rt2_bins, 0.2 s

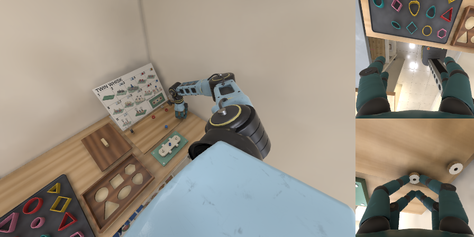R 377 -550 31, -21 -4 -98, 17 -98 0, 15, tips 18 -16 130, 19 15 131, -19 7 131, -19 -4 131. L 328 363 288, 0 0 -100, 0 -100 0, 112, tips 19 66 131, 19 -66 131, -19 -66 131, -19 66 131. Base. Head -56 51. Camera 95 -64 688, 35 -53 -77, -83 -56 0

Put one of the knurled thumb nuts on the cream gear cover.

0 128 130 142 128 128 137 254 128 128 128 128 128 128 128 128 128 128 128 128 128 128 128 128 128 128 0 128 128 128 128 128 128 128 128 128 128 128 128 128 128 128 128 128
